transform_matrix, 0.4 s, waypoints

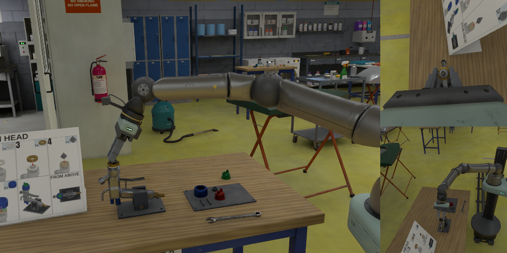R 782 -223 1040, 47 16 -87, 32 -95 0, 28. Base. Camera 490 719 1383, 5 -96 -26, -100 -5 -2
matrix: 0.823 0.320 0.470 0.782 0.276 -0.948 0.161 -0.223 0.497 -0.002 -0.868 1.040; gripper: 0.028
base: 0.000 0.000 0.000

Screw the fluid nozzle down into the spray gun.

matrix: 0.655 0.656 0.376 0.782 0.567 -0.755 0.329 -0.222 0.499 -0.002 -0.866 1.039; gripper: 0.010
